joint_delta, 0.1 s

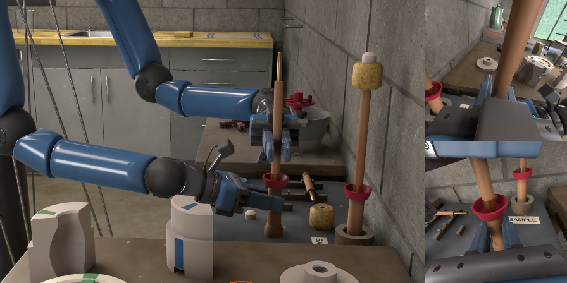R joints -8 1 83 65 -25 111, 614 -56 832, 82 50 -27, 52 -85 0, 25. L joints -12 21 72 76 -59 -80, 628 -96 944, 33 -93 -18, -94 -34 -1, 19. Torso joints 661. Base. Camera 850 -1054 1244, -33 90 -28, 94 35 1

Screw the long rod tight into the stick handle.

R503502495509492490475 L501504492503495494515 B500500500
